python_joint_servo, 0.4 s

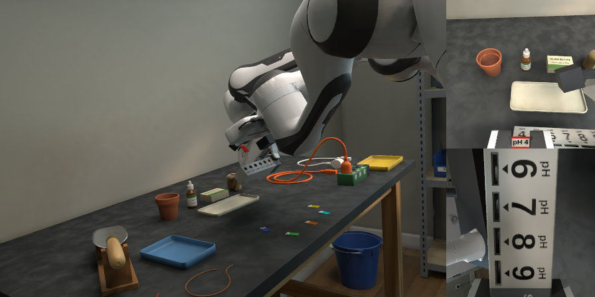R joints -13 42 14 70 15 108 -71, 662 -312 135, -60 39 -69, 70 -16 -70, 40. L joints 47 34 -4 84 -72 28 -89, 673 -185 219, 85 -14 -51, -17 -99 0, 14. Camera 152 728 361, 53 -83 -15, -85 -52 -9
right.servo_j([-0.226, 0.739, 0.249, 1.217, 0.262, 1.883, -1.234])
right.gripper.move(0.040)
left.servo_j([0.812, 0.590, -0.075, 1.459, -1.262, 0.491, -1.553])
left.gripper.move(0.014)

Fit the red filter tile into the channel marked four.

right.servo_j([-0.220, 0.775, 0.253, 1.158, 0.244, 1.933, -1.254])
right.gripper.move(0.030)
left.servo_j([0.816, 0.628, -0.085, 1.423, -1.287, 0.476, -1.526])
left.gripper.move(0.011)
